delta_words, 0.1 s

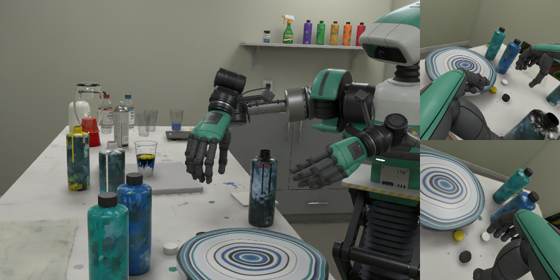R 19 273 951, 1 100 0, -44 1 -90, 62, tips 15 8 124, 21 85 125, 4 85 125, -12 85 122, -27 86 109. L 222 259 977, -76 52 37, 45 1 90, 96, tips 15 11 123, 21 -104 125, 4 -104 125, -12 -105 122, -28 -103 103. Camera 433, 1 20 98, 100 -3 0

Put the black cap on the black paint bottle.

R left 12 down 37 near 9 cw 4 close 8t500504500i500495500m500495500r500496500l500497500 L left 7 down 20 away 21 tipaway 4 ccw 1 tipleft 8t500499501i500501501m500500500r500501500l500500500
